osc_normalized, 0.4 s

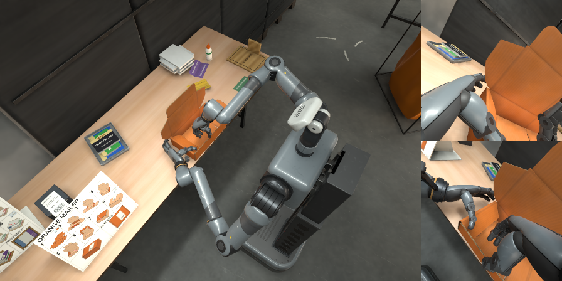R 509 18 1018, -29 -6 -96, 93 22 -29, 35, tips 16 21 123, 26 73 125, 6 72 124, -15 73 121. L 600 100 974, 23 -93 -28, -97 -24 0, 96, tips 17 34 108, 31 -127 109, 6 -128 111, -20 -128 107. Base. Camera 10 598 2237, 32 -40 -86, -82 -57 -4

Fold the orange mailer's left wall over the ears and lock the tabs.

[0.095, 0.103, 0.016, 0.050, -0.112, 0.437, 0.16, -0.001, -0.018, 0.000, 0.001, 0.013, 0.000, 0.000, 0.013, 0.000, -0.001, 0.016, 0.000, 0.000, 0.000, 0.000, 0.000, 0.000, 0.000, -1.00, 0.005, -0.003, 0.006, 0.000, 0.000, 0.000, 0.000, 0.000, 0.000, 0.000, 0.000, 0.000, 0.000, 0.000, 0.000]
